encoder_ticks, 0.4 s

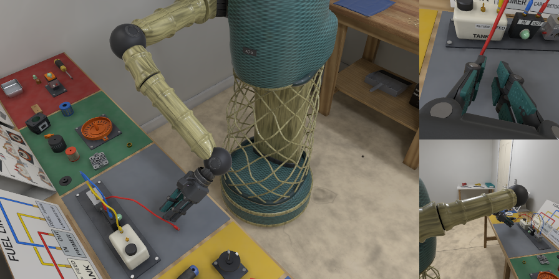R joints 100 4 58 90 54 84 -49, 854 86 59, 68 -39 -62, -54 -84 -7, 22. Torso joints 706. Camera 1274 617 1039, -55 -44 -71, -56 82 -8
3184,2094,2705,3068,2658,3007,1486,22,706

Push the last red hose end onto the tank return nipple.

3169,2113,2731,3064,2653,2953,1507,22,706
